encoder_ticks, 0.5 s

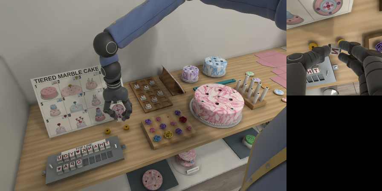R joints 92 34 -112 107 -70 -5 -55, 698 -147 946, 0 0 -100, -79 -61 0, 16, tips 0 -19 177, 15 19 178, -15 20 178. Torso joints 852. Camera 244 271 1563, 46 -62 -64, -82 -57 -3
3092,2430,776,3269,1252,1992,1422,16,0,-19,177,15,19,178,-15,20,178,852

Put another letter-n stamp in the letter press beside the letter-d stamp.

3043,2282,848,3197,1204,1994,2024,1,0,-14,175,15,15,177,-15,15,176,854
